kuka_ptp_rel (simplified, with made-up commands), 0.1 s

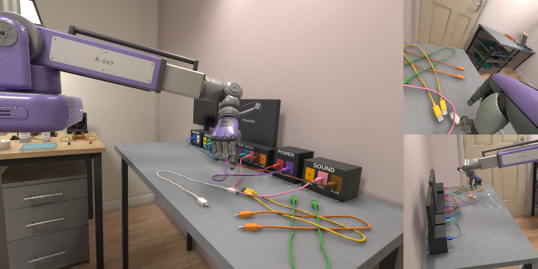R joints 8 80 98 -34 -93 126, 581 -194 84, 13 -8 -99, -64 -77 -3, 8, tips 15 29 122, 15 66 123, 7 36 87, -9 31 78, -18 32 70. Torso joints 682. Base. Camera 285 -716 248, 35 93 -14, 94 -34 5

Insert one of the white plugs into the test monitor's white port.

PTP_REL {A1 0.42, A2 -0.31, A3 -3.2, A4 0.82, A5 -1.64, A6 2.91}
GRIP(7.8)
